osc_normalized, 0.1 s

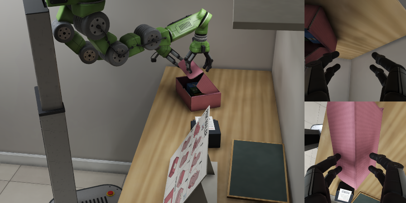R 607 -37 1048, -7 0 -100, 100 -2 -7, 70, tips 18 -43 147, 18 43 146, -18 43 146, -18 -44 147. L 599 212 992, 74 -1 -67, -1 100 -2, 79, tips 18 48 146, 18 -47 147, -18 -47 147, -18 47 147. Base. Camera -163 -1822 1931, 25 84 -48, 95 -30 -3

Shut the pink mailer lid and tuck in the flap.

[0.000, 0.000, 0.000, 0.000, 0.000, 0.000, -0.10, 0.000, 0.000, 0.000, 0.000, 0.000, 0.000, 0.000, 0.000, 0.000, 0.000, 0.000, 0.000, 0.027, 0.013, -0.014, -0.026, 0.107, 0.016, -0.74, 0.000, 0.015, 0.007, 0.000, -0.031, 0.001, 0.000, -0.030, 0.001, 0.000, 0.035, 0.001, 0.000, 0.000, 0.000]
